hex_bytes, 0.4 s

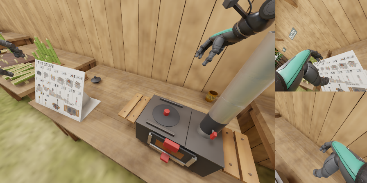R 289 172 431, -30 95 5, 18 1 98, 70, tips 15 4 124, 24 89 126, 6 89 125, -10 40 66, -22 40 59. L -439 159 333, -1 88 47, 4 47 -88, 66, tips 15 -6 124, 24 -87 125, 6 -87 125, -10 -40 66, -22 -39 60. Base. Head -3 26. Camera 534, 1 65 76, 100 -1 0

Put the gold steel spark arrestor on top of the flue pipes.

6F088888B7BC8778BA45E8008008008008008008008008008008008008008008008008008008008008004F3800800800800800800800800800800800800800800800800800800800800
